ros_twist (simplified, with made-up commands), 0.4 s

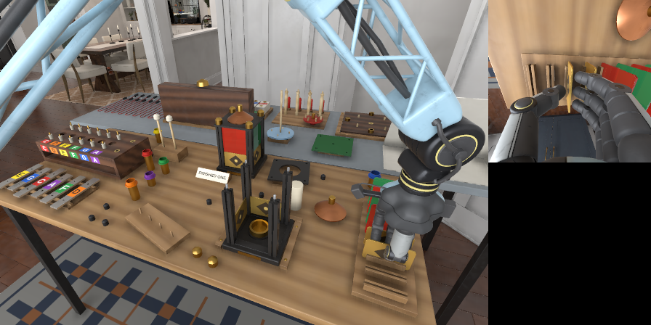R 553 -547 77, 11 -2 -99, 98 -16 11, 13, tips 0 -19 176, 30 17 178, 0 17 178, -30 17 178. Base. Camera 99 -362 541, 81 25 -53, 27 -96 -4

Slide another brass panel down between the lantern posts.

twist: {linear: {x: 0.000, y: 0.000, z: 0.000}, angular: {x: 0.00, y: 0.00, z: 0.00}}
gripper: {position: 0.002}
thumb: {thumb_x: 0.000, thumb_y: 0.016, thumb_z: 0.000}
index: {index_x: 0.000, index_y: -0.016, index_z: 0.000}
middle: {middle_x: 0.000, middle_y: -0.013, middle_z: 0.000}
ring: {ring_x: 0.000, ring_y: -0.015, ring_z: 0.001}
cmd_vel: {linear: {x: 0.000, y: 0.000}, angular: {z: 0.000}}
